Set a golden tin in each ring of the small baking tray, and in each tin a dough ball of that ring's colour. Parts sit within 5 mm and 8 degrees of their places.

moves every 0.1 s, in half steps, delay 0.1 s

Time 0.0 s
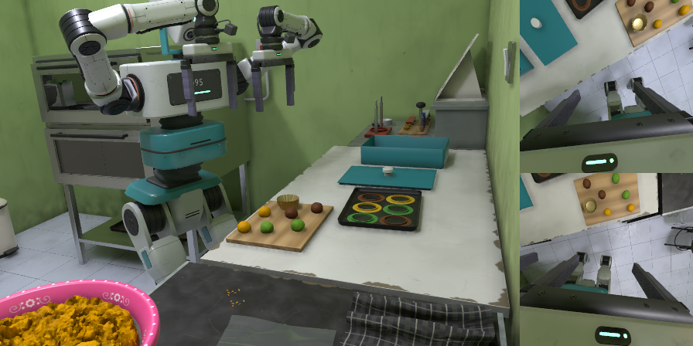C516 R466536544500600500428500430128e400482511 L509543592500600500428500430128e543487658

hold
B505500494
B519500479
B534499462
R503504492 B544498452
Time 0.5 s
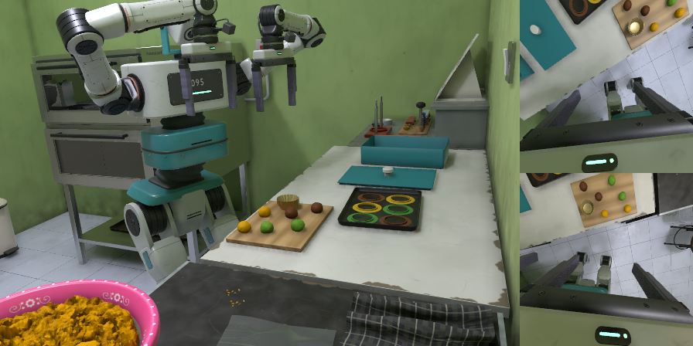C516 R466535539500600500425500433128e400482509 L511542585500600499425500433128e546487653

L501502493 B545498451
B537499461
B520499478
L499498507
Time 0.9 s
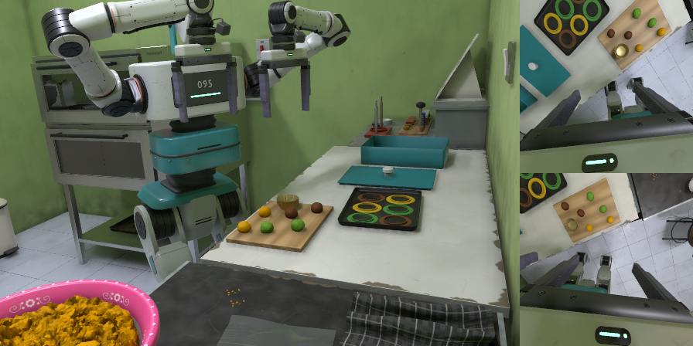C516 R466536519500600501417500444128e395482499 L517543559500600500417500444128e560487621

hold
R500498504
hold
hold
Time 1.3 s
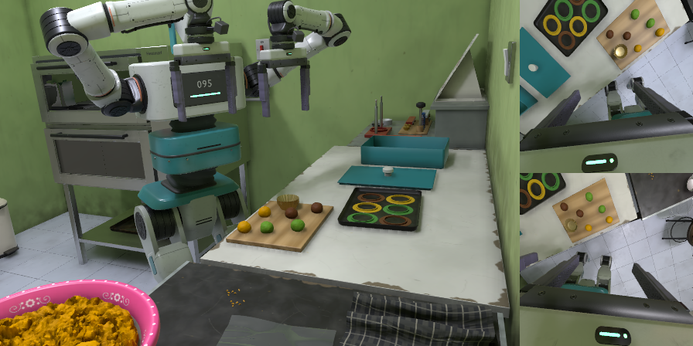C516 R466536520500600500417500444128e395482499 L516543560500600500417500444128e561487619

hold
R497500499 L499502498500500500460
R481500486 L499520486500500500460
R458500471 L497540471500500500460
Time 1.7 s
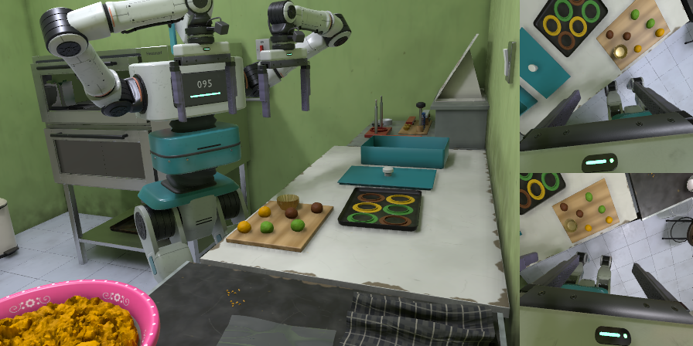C516 R465536520500600500417500444128e395482499 L516543559500600500417500444128e561487619

R438500458 L495560455494498496500
R423500449e421526495 L495576444488496492460
R418500445e416530499 L493582440482494488460
R417500443e420532504 L493582438479494485460
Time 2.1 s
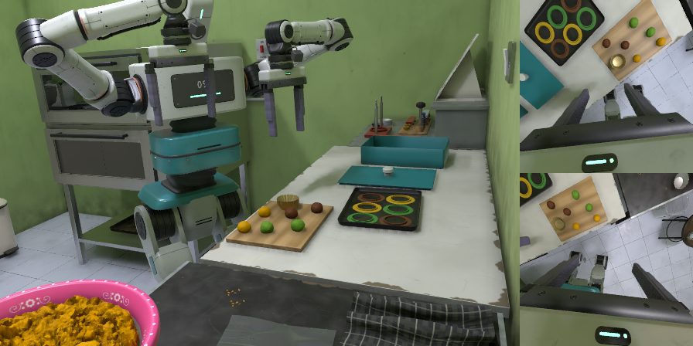C516 R451536510500600500417501444128e381486497 L515557549504600495419500442074e561490611

R417500443e423534507 L493584438479494485460
R417500443e427536512 L493584440480492487471
R417500443e432536514 L493580445483494490500
R417500443e439536516 L496576452488496492500
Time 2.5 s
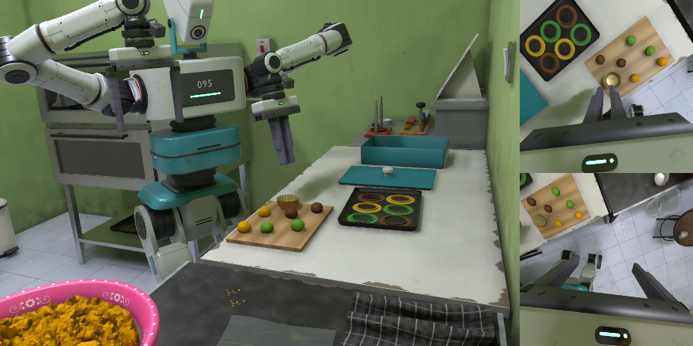C516 R433536498501600500417501444128e364494499 L513576536515597481422500438016e558494600

R420500446e447534517 L497562467493498494500
R426500450e455530518 L499548481
R441500461e466516518 L499524492
R458500471e474504517
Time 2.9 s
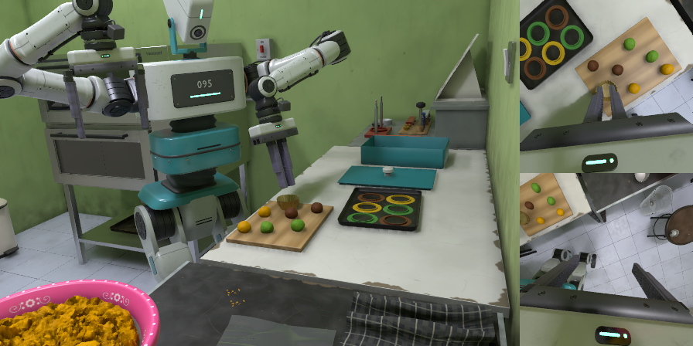C516 R416536486501600501417501444128e352502503 L513588530519596478422501437016e555500591

R479498485e488498509 L500500500
Re497498503
hold
hold
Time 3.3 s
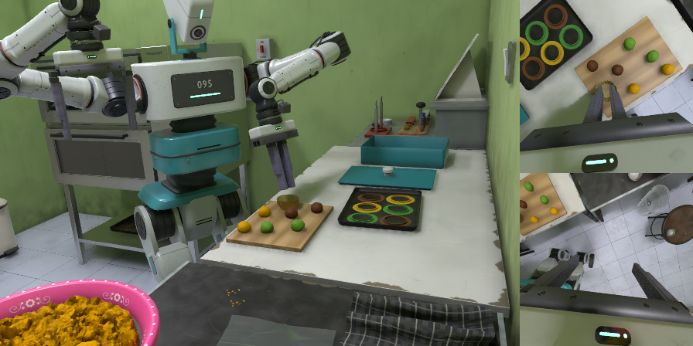C516 R412536484500600500417500444128e348502505 L513589530519596478422500437016e555501590

R500500500
hold
L501508502
L500524504
L500534506
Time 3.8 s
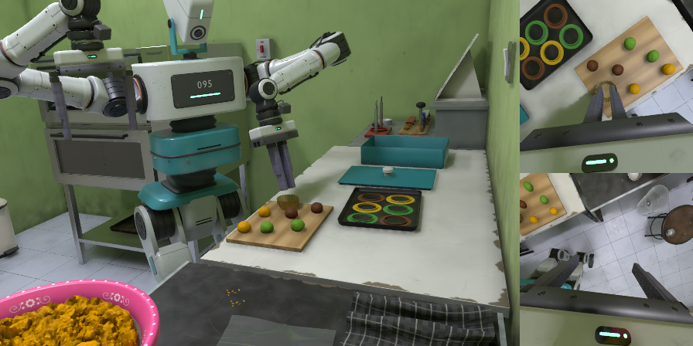C516 R412536484500600500417500444128e348502505 L513590530519596478422500437016e555501590

L501536504
L501532502e499510492
L500524500
L500514500
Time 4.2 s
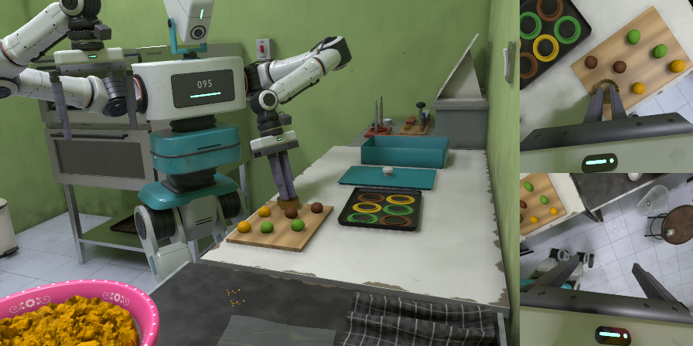C516 R412536484500600500417500444128e348502505 L513597531519596478422500437016e555504589

L500506500
hold
hold
L500500500500500500504
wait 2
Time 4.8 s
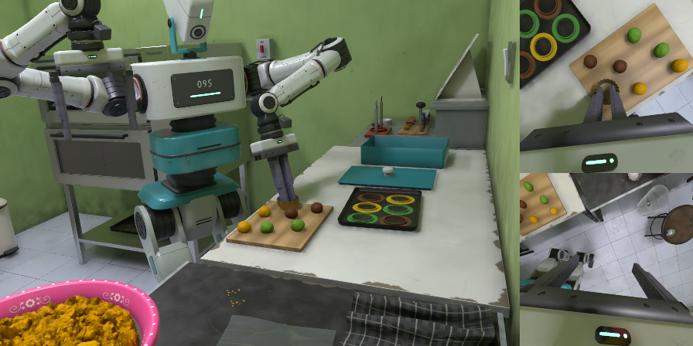C516 R412536484500600500417500444128e348502505 L513598531519596478422500437016e555505588

hold
hold
hold
L500484500
L500470500
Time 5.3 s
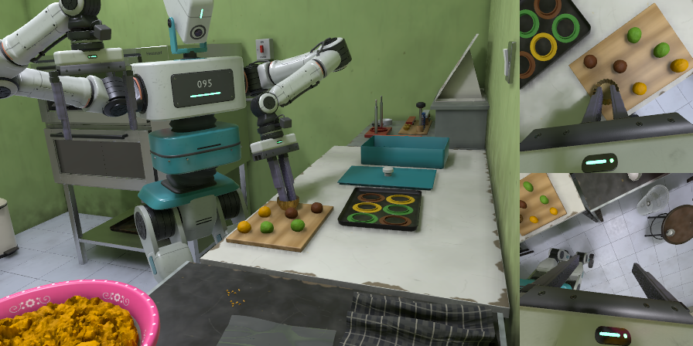C516 R412536484500600500417500444128e348502505 L513598531519596478422500437019e555505588

L498466501
L500472500
L500484500
L500494500
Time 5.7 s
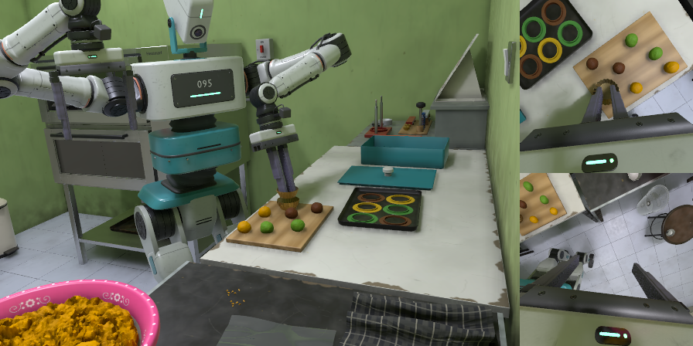C516 R412536484500600500417500444128e348502505 L513591531519596477422500437019e555502590

hold
hold
L500518500
L500534500
L500536500
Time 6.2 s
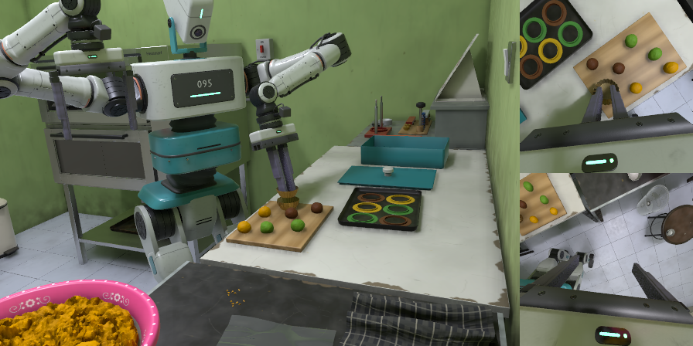C516 R412536484500600500417500444128e348502505 L513592531519596478422500437019e555502590

L500526500
hold
L500502500
hold
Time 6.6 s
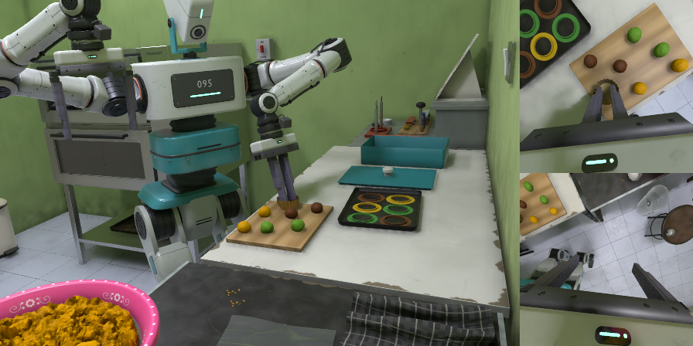C516 R412536484500600500417500444128e348502505 L513598531519596478422500437019e555505588

hold
L500500500500500500496
hold
hold
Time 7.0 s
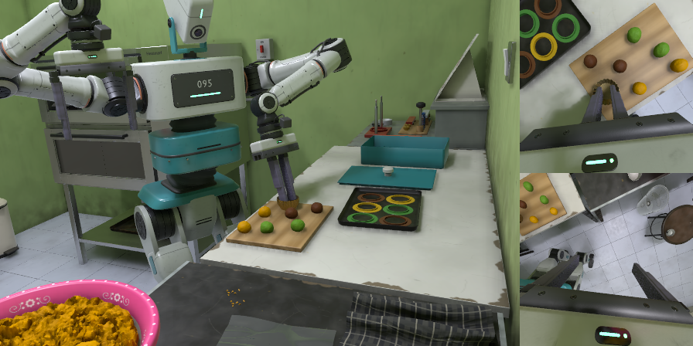C516 R412536484500600500417500444128e348502505 L513598531519596478422500437017e555505588

hold
hold
hold
L500500500500500500505
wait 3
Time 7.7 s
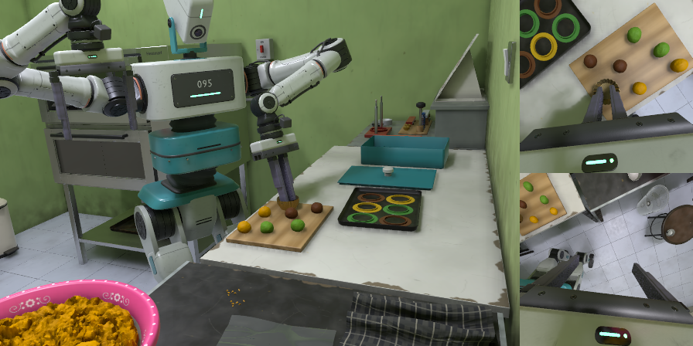C516 R412536484500600500417500444128e348502505 L513598531519596478422500437019e555505588

hold
hold
L500486500
L500470500
L500466500
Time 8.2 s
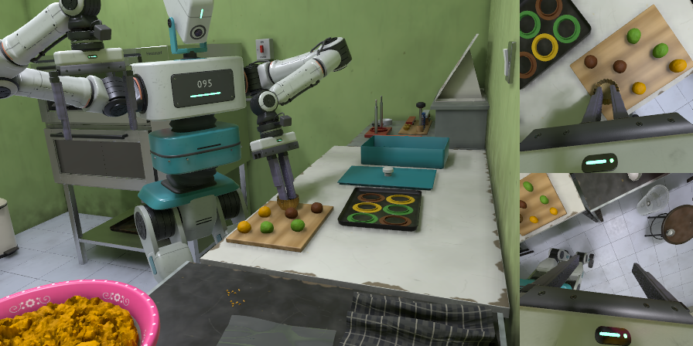C516 R412536484500600500417500444128e348502505 L513596531519596478422500437019e555505589

L500472500
L500484500
hold
L500500500
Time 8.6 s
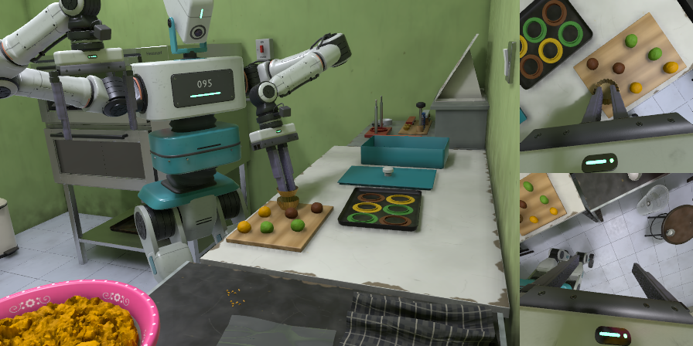C516 R412536484500600500417500444128e348502505 L513591531519596478422500437019e556502590

hold
L502496499
L509478496
L522458489
L551456475e509480529
L578468464500498500500
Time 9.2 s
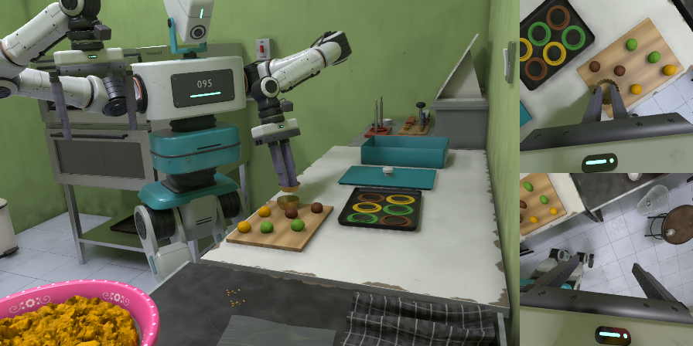C516 R412536484500600500417500444128e348502505 L515586530519596478422500437019e556500592

L595482458500496500500
L599492456500496500500
L599498456500496500500
L598500454497494499500
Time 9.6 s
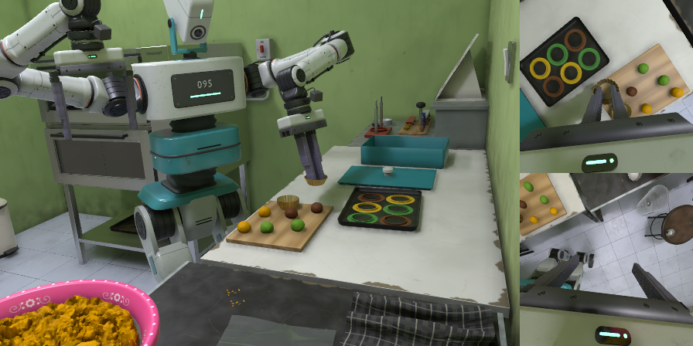C516 R412536484500600500417500444128e348502505 L534582521519596478424500435019e560501598

L600500454497494499500
L601500455499496498500
L599504456499496498500
L596512455499496498500e489518472
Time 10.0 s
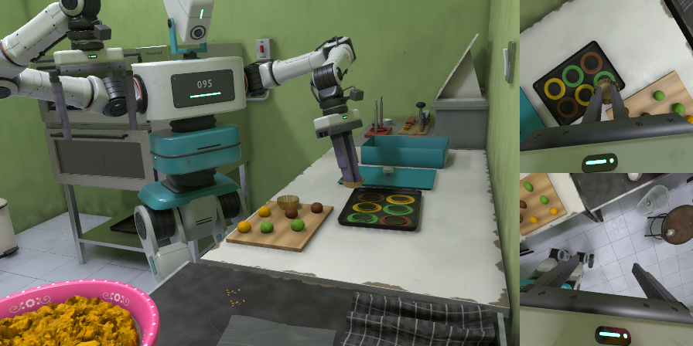C516 R412536484500600500417500444128e348502505 L556582511519596479426500433019e561505597

L587530459499496498500
L570544465
L543552478
L515548490
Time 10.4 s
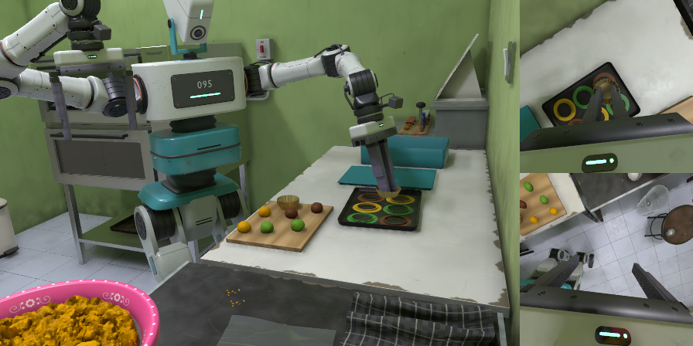C516 R412536483500600500417500444128e348502505 L575588503520596480428500430019e558511590

L501530497
hold
hold
hold
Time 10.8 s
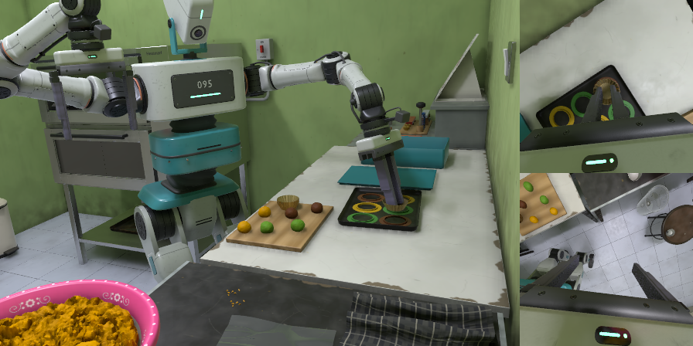C516 R412536484500600500417500444128e348502505 L577594501520596479428500431019e558515589

L502522499
L503540501
L501542502
L501530502
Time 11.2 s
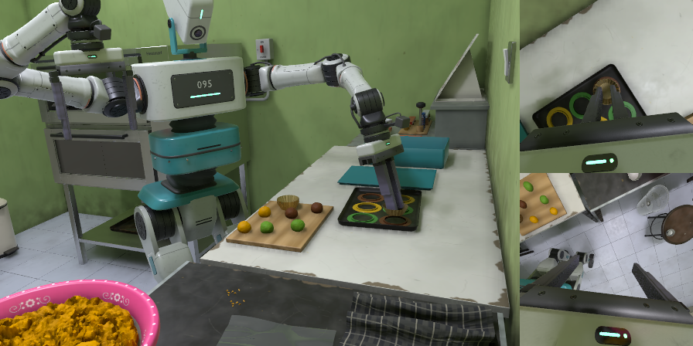C516 R412536484500600500417500444128e348502505 L577599501520596479428500431019e558517589

L500516500
hold
hold
L500500500
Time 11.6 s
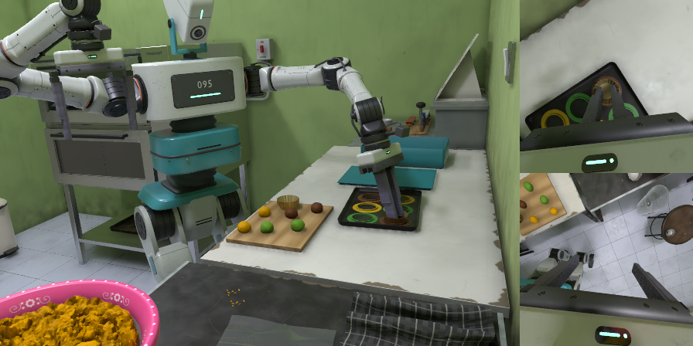C516 R412536484500600500417500444128e348502505 L577603501520596479428500431019e558519588

L500500500500500500495
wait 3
L500500500500500500492
hold
L500500500500500500510
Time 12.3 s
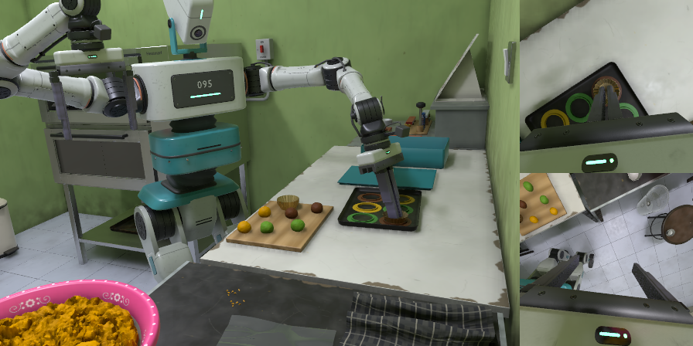C516 R412536484500600500417500444128e348502505 L577603501520596479428500431006e558519588

hold
hold
hold
hold
hold
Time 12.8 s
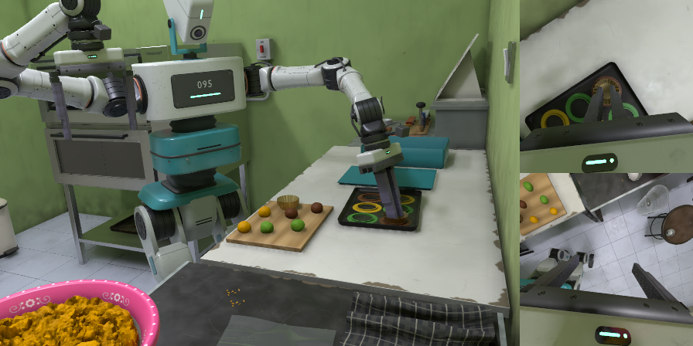C516 R412536484500600500417500444128e348502505 L577603501520596479428500431016e558519588

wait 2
L500476500
L496448501
L483424507500498500500
L465418516
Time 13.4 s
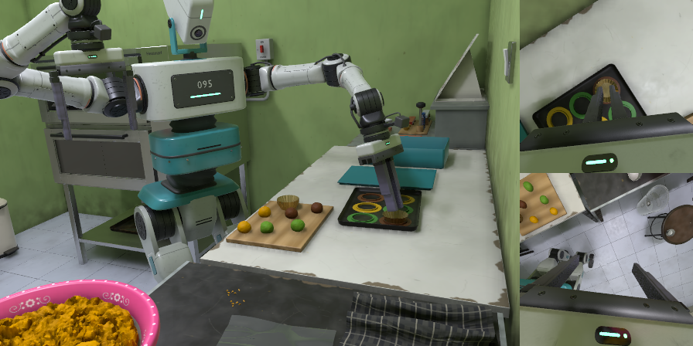C516 R412536484500600500417500444128e348502505 L576595502521596479428500430016e558517589

L442430527500496500500
L422452536
L410476540501496502500e503460525
L407490542501496502500e500468515
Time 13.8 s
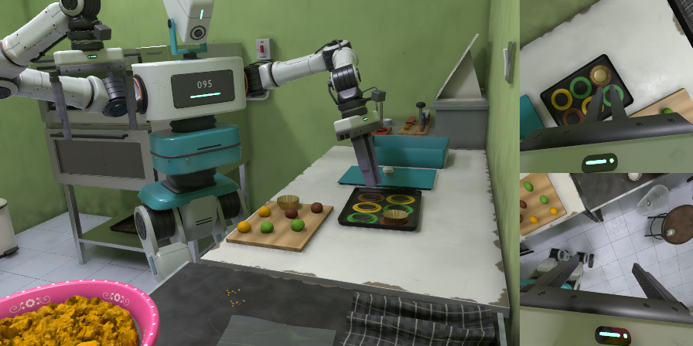C516 R412536484500600500417500444128e348502505 L563582508521595479430500429016e560507595

L405498542501496502500
L403502543503496501500
L403502543503496501500
L403502543501496502500
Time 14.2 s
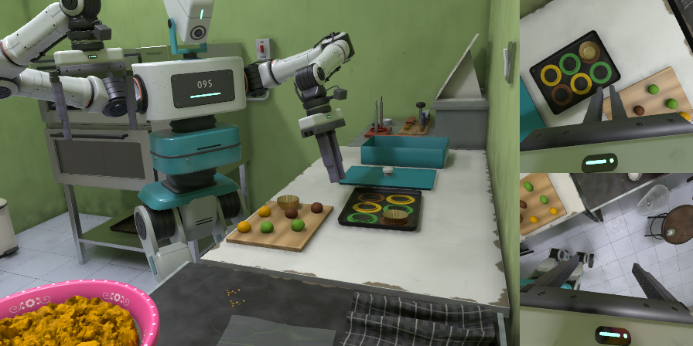C516 R412536484500600500417500444128e348502505 L542581517522595480432500427016e559501597

L405504542501496502500
L407508542
L412522538501498502500e477490468
L425536532
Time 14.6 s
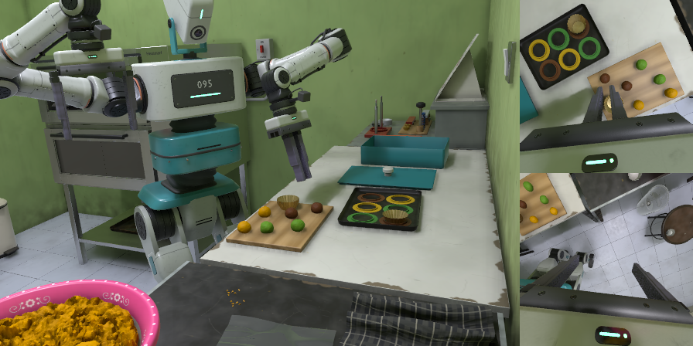C516 R412536484500600500417500444128e348502505 L521583527522595480434500425016e556498594

L454544520
L480544510
L494528502
hold
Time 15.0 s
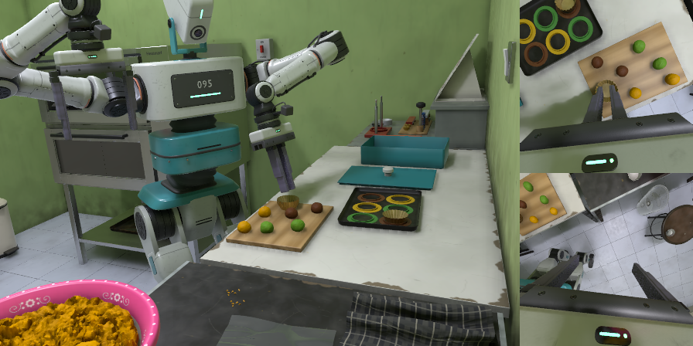C516 R412536484500600500417500444128e348502505 L513591531522596481434500425016e553500588

hold
hold
L502518499
L503534501
L501534502
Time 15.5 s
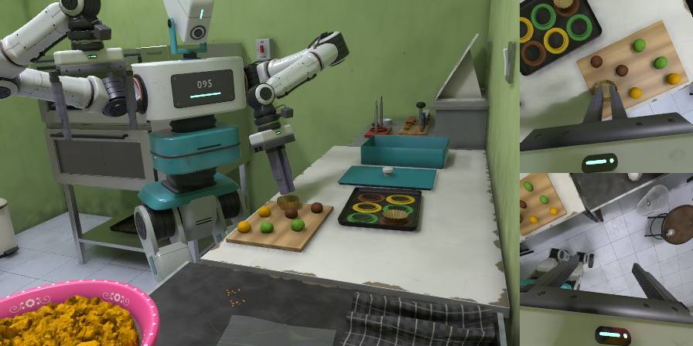C516 R412536484500600500417500444128e348502505 L513593530522596481434499425016e553502587

L500524500
L500512500
hold
hold
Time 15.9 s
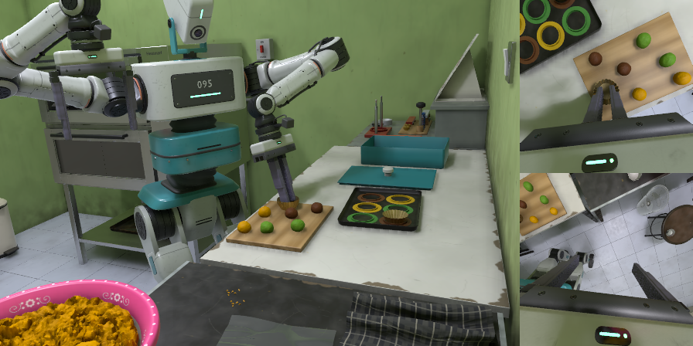C516 R412536484500600500417500444128e348502505 L513599531522596481434499425016e553505586

L500500500500498500504
hold
hold
hold
hold
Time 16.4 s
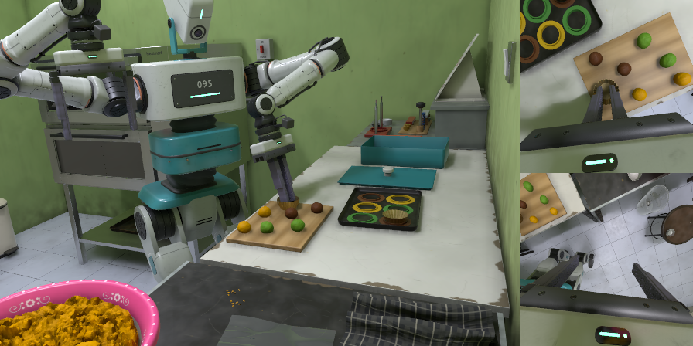C516 R412536484500600500417500444128e348502505 L513599531522596481435499424020e553505586

hold
L500502500
L500500500
L500486500
L500472500
L500466500
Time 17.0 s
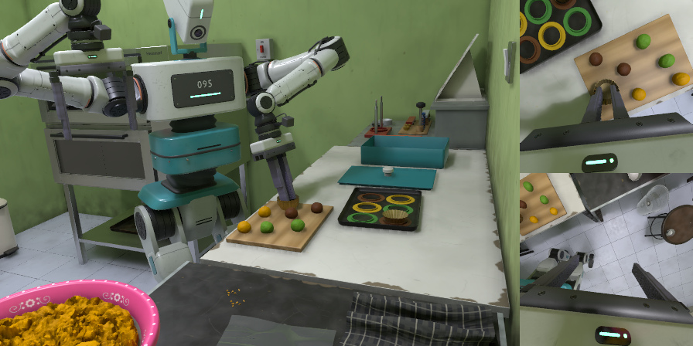C516 R412536483500600500417500444128e348502505 L513597531522596481435499424020e553504586

L500470500
L500484500
hold
L500500500
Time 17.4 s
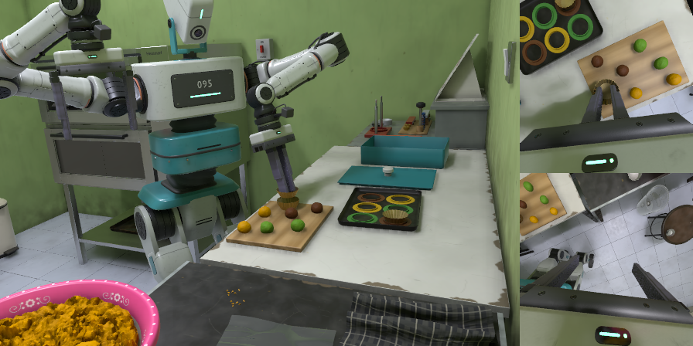C516 R412536484500600500417500444128e348502505 L513592531522596481435499424020e553501588

hold
L500496500
L506476500
L518456497
L547454494
L577464488e524486549
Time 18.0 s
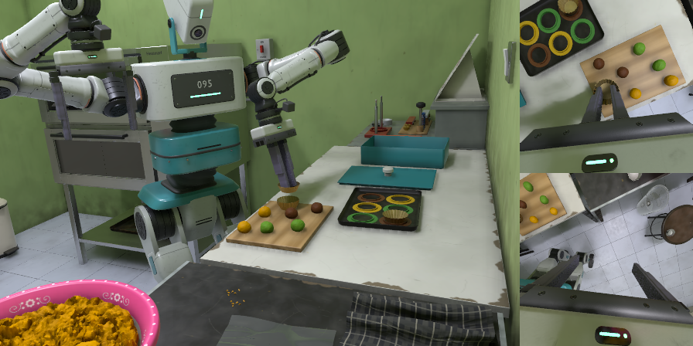C516 R412536484500600500417500444128e348502505 L515587530522596481435499424020e554499590

L597478485
L602488485
L603496487
L603500487
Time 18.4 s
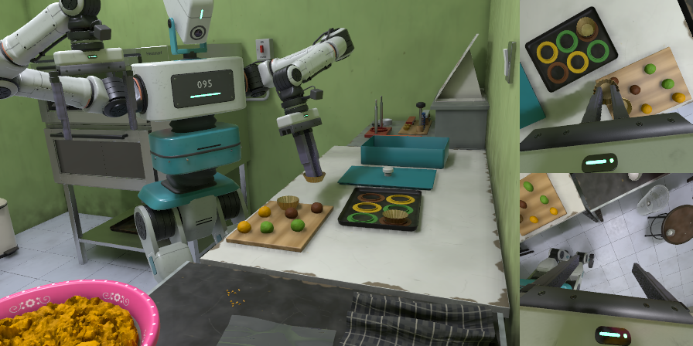C516 R412536484500600500417500444128e348502505 L534581528521596481435499424020e560499601

L604500484
L604500484
L603502487
L602506485
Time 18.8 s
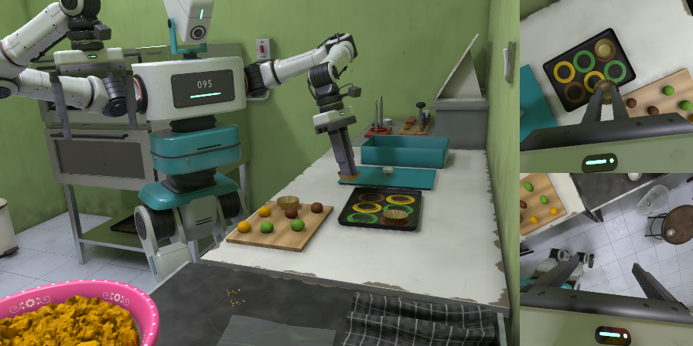C516 R412536484500600500417500444128e348502505 L556581524521596481435499424020e564503608

L598520487e504514499
L592534487e503522492
L571552489e503532486
L546564492
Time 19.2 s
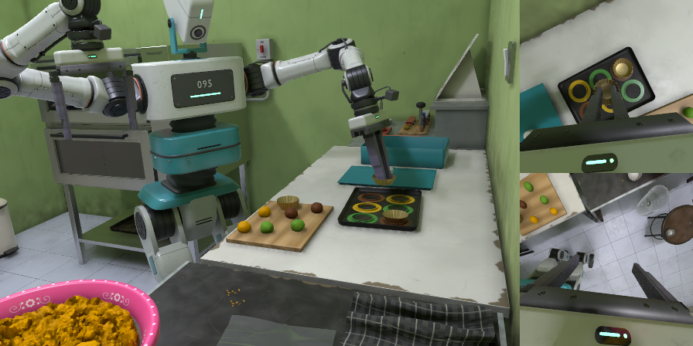C516 R412536484500600500417500444128e348502505 L578585521521596481435499424020e566507608

L522564496
L508556499
L502542499
L500528500499500498500
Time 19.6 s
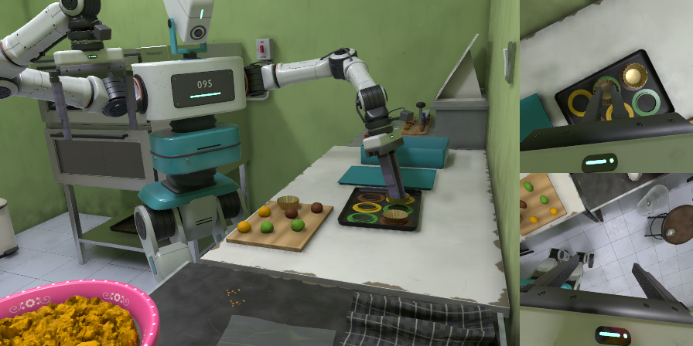C516 R412536484500600500417500444128e348502505 L584599520521596481435499424019e566514605

L500514500
hold
hold
hold
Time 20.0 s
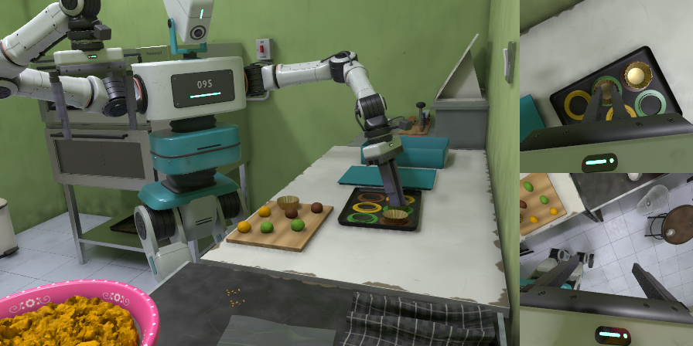C516 R412536484500600500417500444128e348502505 L584603520522596481435500424019e566516605

L500500500500500500495
hold
hold
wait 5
L500474500
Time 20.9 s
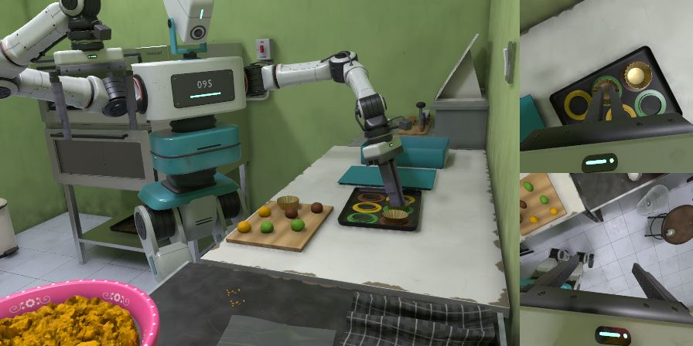C516 R412536484500600500417500444128e348502505 L584603520522596481435500424014e566516605

L496446500
L479422502
L459418506
L433430510
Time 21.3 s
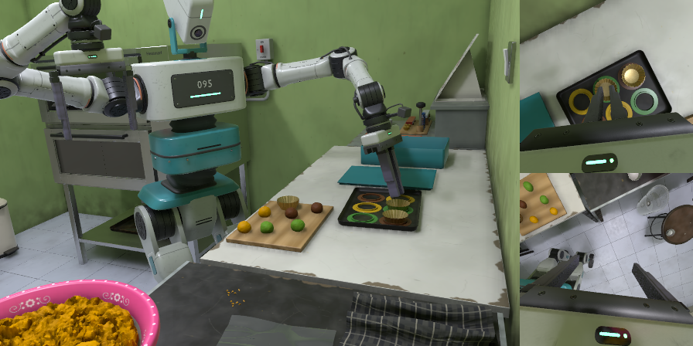C516 R412536484500600500417500444128e348502505 L583593521522596481435500424014e566511607

L413454513e493462505
L400476514e491466499
L396492514
L394498514
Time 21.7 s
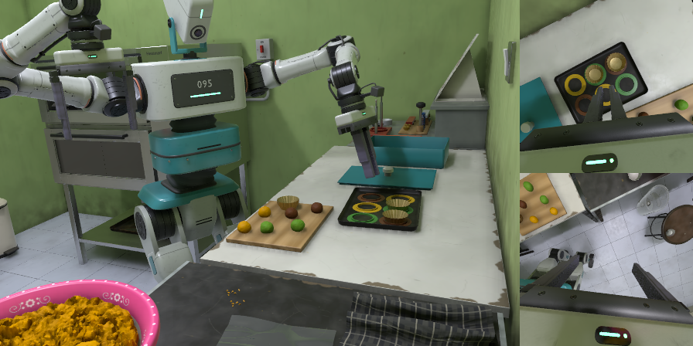C516 R412536484500600500417500444128e348502505 L565581523523595480435500424014e565503609

R500500500 L394500514
L394500514
L394502514
L394504514
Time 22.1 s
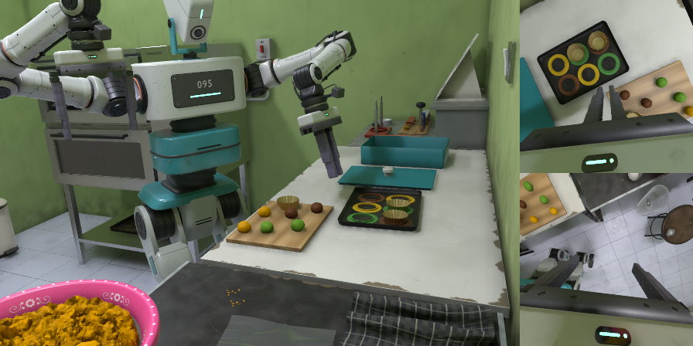C516 R412536484500600500417500444128e348502505 L542581526523595480435500424014e562500604

L396510514e469484450
L405524514
L419536513
L449546507
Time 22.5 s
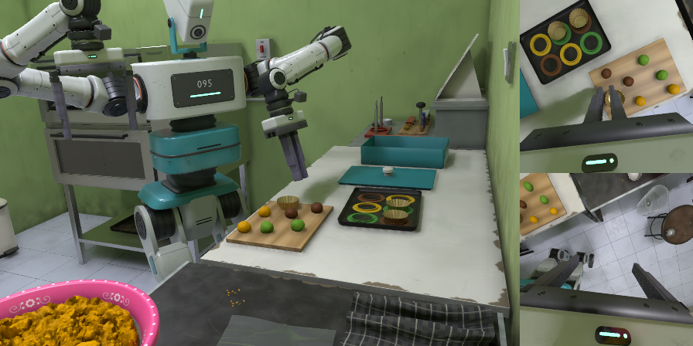C516 R412536484500600500417500444128e348502505 L520584530523595481435500424014e556497593

L479546502
L496530500
hold
hold
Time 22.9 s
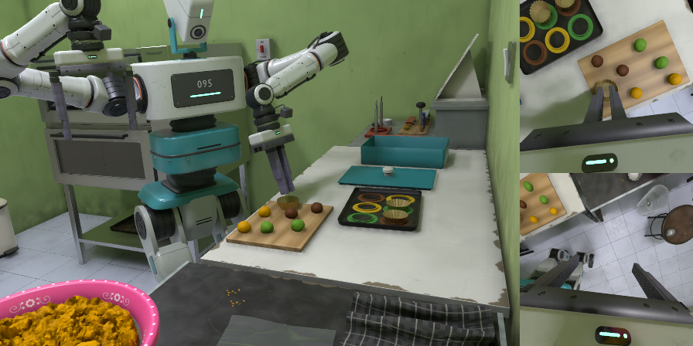C516 R412536484500600500417500444128e348502505 L513592531522596481435500424014e553501587

hold
L500516500
L500532500
L501534502
